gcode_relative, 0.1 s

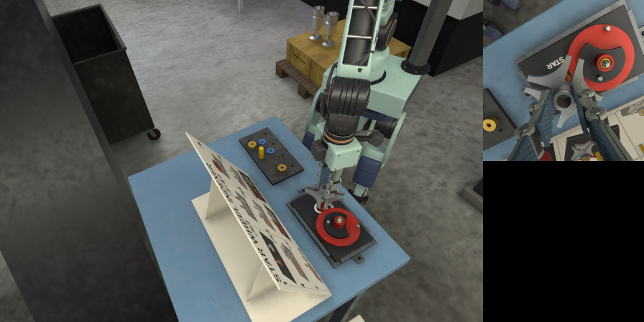R 487 105 1006, 0 0 -100, 63 78 0, 25. Base. Camera 961 246 1655, -49 -43 -76, -59 80 -7

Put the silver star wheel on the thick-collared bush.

G91 G1 X0.3 Y-0.3 Z-4.0 A0.0 B0.0 C0.0 S0.4
